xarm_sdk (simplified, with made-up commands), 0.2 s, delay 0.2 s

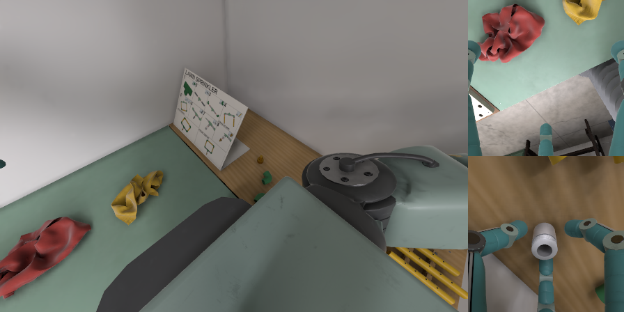R -139 -596 26, -2 3 -100, 86 50 0, 47, tips 0 -32 146, 28 16 147, -27 16 147. L 485 253 368, 0 0 -100, 0 -100 0, 142, tips 0 82 147, 71 -41 147, -71 -41 147. Base. Head -41 53. Camera 78 -50 600, 45 -40 -80, -66 -75 0
right.set_servo_cartesian([-138.9, -596.2, 25.9, 179.8, -2.2, 120.2])
right.set_gripper_position(282)
right.move_thumb(0.0, -31.8, 146.2)
right.move_index(27.8, 15.9, 146.6)
right.move_middle(-26.7, 15.7, 146.6)
left.set_servo_cartesian([485.5, 252.9, 367.5, -180.0, 0.1, 0.0])
left.set_gripper_position(850)
left.move_thumb(0.0, 82.0, 146.6)
left.move_index(71.1, -41.1, 146.5)
left.move_middle(-71.1, -41.1, 146.5)
base.move(0.0, 0.0, 0.0)
head.move(-41.3, 52.7)

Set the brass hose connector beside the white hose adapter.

right.set_servo_cartesian([-131.3, -595.1, 58.1, 179.8, -2.3, 120.7])
right.set_gripper_position(287)
right.move_thumb(0.0, -31.9, 146.1)
right.move_index(28.1, 16.4, 146.6)
right.move_middle(-27.1, 15.8, 146.7)
left.set_servo_cartesian([485.3, 252.7, 367.6, -180.0, 0.1, 0.0])
base.move(-0.1, 0.0, 0.0)
